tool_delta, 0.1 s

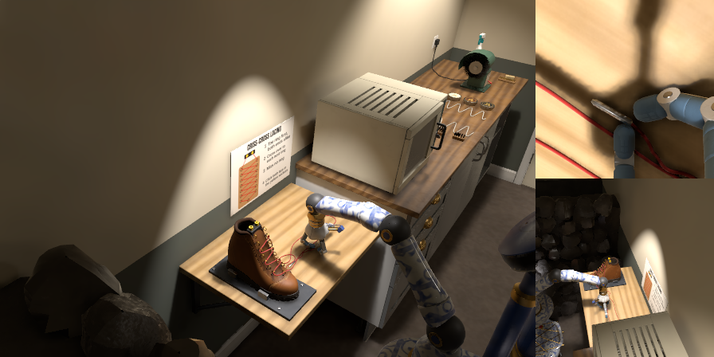R 255 1236 1419, 14 98 16, -59 21 -78, 81, tips 0 -112 126, 14 8 132, -15 8 132. Base. Camera 2038, 3 54 84, 100 -5 0

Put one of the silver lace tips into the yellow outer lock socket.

R497500500500500500501t500501500i501500500m499500501 B500500500
